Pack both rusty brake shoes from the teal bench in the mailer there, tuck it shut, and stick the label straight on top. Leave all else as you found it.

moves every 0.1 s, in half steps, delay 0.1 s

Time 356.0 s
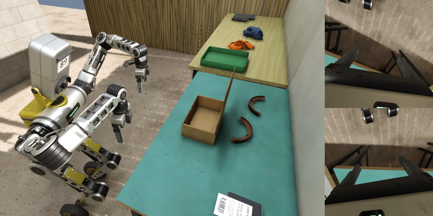C540 R456661397500600500517500599110e418618337 L471657483500600500517500599110e415605528

hold
R500496500 L500496500
R500488500e500488500 L500488500e500488500
R500478500e500476500 L500476500e500476500
R500468500e500466500 L500466500e500466500
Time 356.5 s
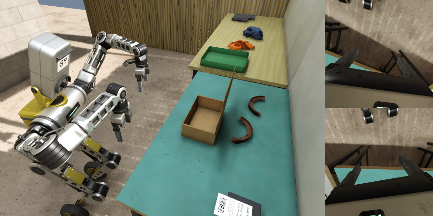C540 R456659397500600500517500599110e418615337 L471654483500600500517500599110e415602528

R500458500e500460500 L500458500e500460500
R500448500e500454502 L500448500e500456498
R500450500e500456502 L500450500e500456498
R500458500e500458500 L500458500e500458498
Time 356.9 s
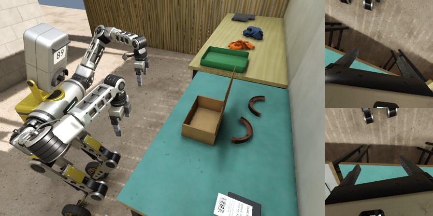C540 R456648397500600500517500599110e417606337 L471643483500600500517500599110e415593528

R500462500e500460500 L500462500e500460500
R500460500e500460500 L500460500e500460500
R500462500e500460500 L500462500e500460500
R500462500e500460500 L500462500e500460500
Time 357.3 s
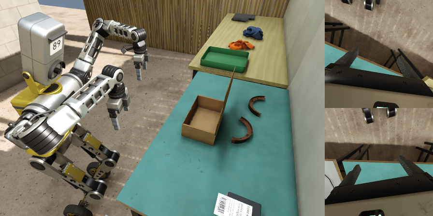C540 R456639397500600500517500599110e417597337 L471634483500600500517500599110e415584528

R500460500e500460500 L500460500e500460500
R500458500e500460500 L500460500e500460500
R500458500e500460500 L500460500e500460500
R500460500e500460500 L500462500e500460500
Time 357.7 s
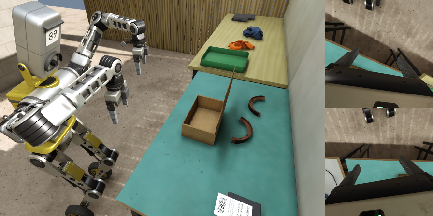C540 R456630397500600500517500599110e417588337 L471625483500600500517500599110e415575528

R500464500e500462500 L500462500e500460500
R500464500e500462500 L500462500e500462500
R500462500e500462500 L500462500e500462500
R500462500e500462500 L500462500e500462500
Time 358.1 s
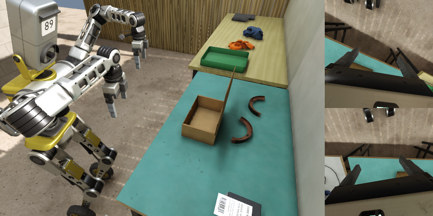C540 R456621397500600500517500599110e417579337 L471617483500600500517500599110e415566528

R500464500e502464500 L500464500e500462502
R500472500e502464498 L500472500e503464504
R500484500e502474498 L500484500e501474504
hold
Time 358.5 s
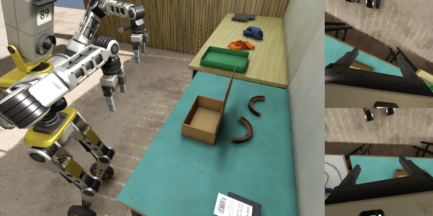C540 R456615397500600500517500599110e418572337 L471611483500600500517500599110e415559528

hold
hold
hold
hold
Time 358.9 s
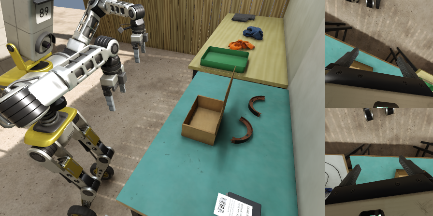C540 R456615397500600500517500599110e418572337 L471611483500600500517500599110e415559528

hold
L500498502
L501496506500498498500
L500492512497496496500
L501490516497496496500
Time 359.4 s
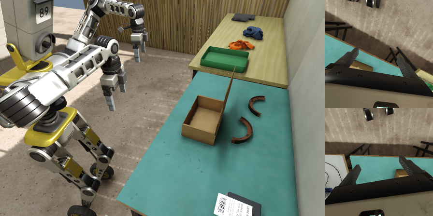C540 R456615397500600500517500599110e418572337 L471610485501600499515501599110e414559530

L502488522497496494500e482500511
L501484526497494492500e474500515
L499482531497492492500e473504519
L499480537494492491500e471508521
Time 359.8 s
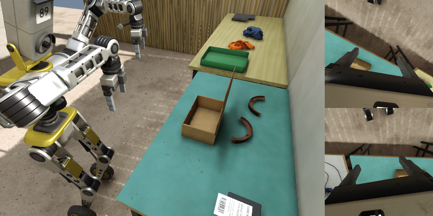C540 R456615397500600500517500599110e418572337 L471606490506600497511503599110e409560533

L499478539494490491500e468512526
L497478541492490489500e466514526
L496480543490490490500e463518529
L494482546490490488500e463522529
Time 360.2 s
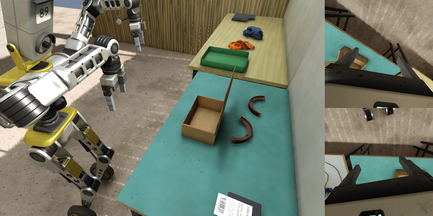C540 R456615397500600500517500599110e418572337 L471602500515598491504509600110e401563539

L492482546490490488500e463526531
L492484544488492488500e465532531
L491488542488492488500e467536530
L493492540485492486500e469542530
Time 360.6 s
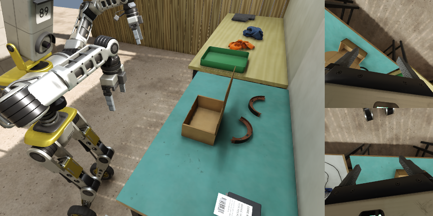C540 R456615397500600500517500599110e418572337 L469598510525595483498518598110e393571546

L494494536483494487500e472546527
L495498531484496489500e478550526
L498500525484498489500e486554525
L501500516483500487500e492556522
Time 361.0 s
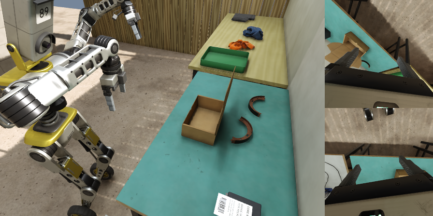C540 R456615397500600500517500599110e418572337 L468598517535589471498531595110e388582553

L504502509483504487500e497558519
L508502501483506487500
L511500492485508486500
R500500500 L513498483487510486500e522554508
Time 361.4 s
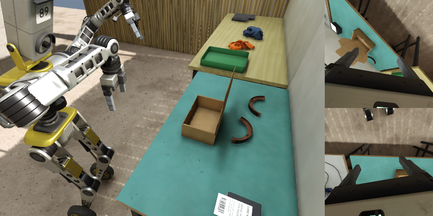C540 R456615397500600500517500599110e418572337 L470598517543581459506543590110e389594556

L516494475487512486500e533552504
L520490466489514486500e539544501
L519494460494520487500e542536496
L512510453506532487500e543530492
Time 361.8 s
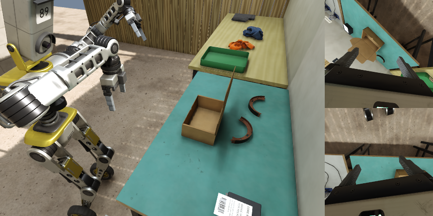C540 R456615397500600500517500599110e418572337 L474596510545572447521549585110e398604556

Re498498500 L506532452518544489500e541518491
L499544451523550492500e538512487
Re500500502 L496546446528558489500e542504486
L495542448528556489500e540498485
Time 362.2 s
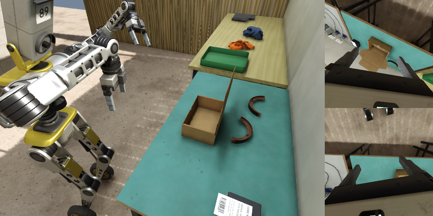C540 R456615397500600500517500599110e417572337 L474605499531578445555532577110e407607554

Re500498502 L492536455527554491500e538492485
L490532457527552491500e536488483
L489528461526552489500e532486484
L488526466525550491500e528482485
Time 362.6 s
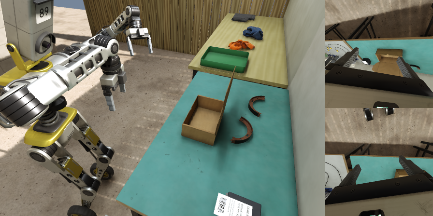C540 R456615397500600500517500599110e417571337 L472612489516587453584513553110e415605550

L487522474525548493500e526478485
L488520478525546493500e522474486
L489518484525544493500e518470487
L488514488523540494500e518470485
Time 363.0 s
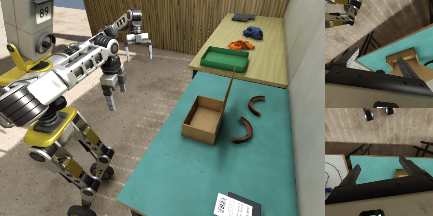C540 R456615397500600500517500599110e417571337 L469617484507594467598500520110e420599547

L489512494524536496500e514474487
L489512498522534496500e514474485
L492510499520532498500e508472488
L492506503520528498500e506472489
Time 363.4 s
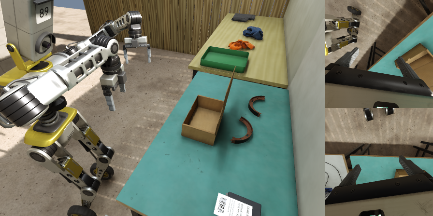C540 R456615397500600500517500599110e417571337 L467619483502598482600496493110e423593544

L493504505518524499500e504478491
L493504505516520499500e503478491
L495504507512518500500e499480494
L495502507510516500500
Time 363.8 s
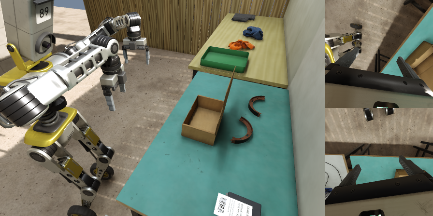C540 R456615397500600500517500599110e417571337 L466620484501600494597498476110e423588542

L495500505511512502500
L497500505508508501500e501486494
L499500504504506501500
hold
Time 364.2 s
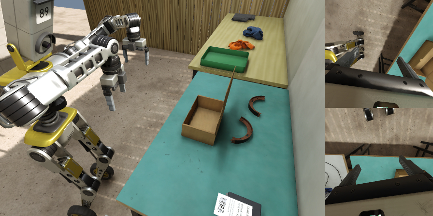C540 R456615397500600500517500599110e417571337 L465620486500600500595500469110e423586541

hold
hold
B502500502
B507500510
B514500520
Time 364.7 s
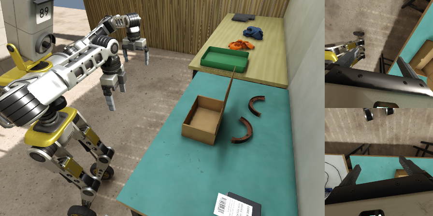C540 R457615397500600500516500599110e420571338 L465620486500600500595500469110e423586542

L502502502 B522501530
B530501540
R502500502 B536501549
B541502557
